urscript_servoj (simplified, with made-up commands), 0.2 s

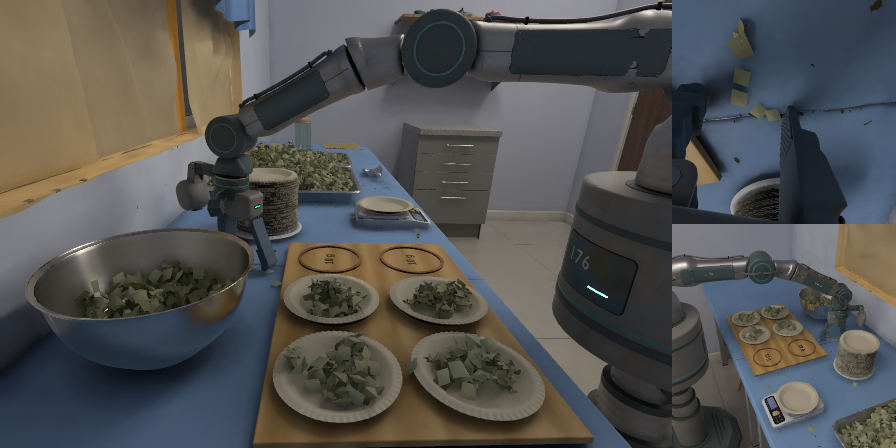R joints 14 82 36 -1 57 105, 786 -189 12, 7 -3 -100, 88 -47 8, 84. Torso joints 221. Base. Camera 617 531 342, -6 -94 -33, -100 5 3
servoj([0.2402, 1.4279, 0.6361, -0.0183, 0.9956, 1.8354])
rq_move(17)
set_torso([0.221])
set_base([0.000, 0.000, 0.0000])

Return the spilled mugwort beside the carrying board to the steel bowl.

servoj([0.2345, 1.3781, 0.7470, -0.0120, 0.9352, 1.7688])
rq_move(28)
set_base([0.000, 0.000, -0.0003])
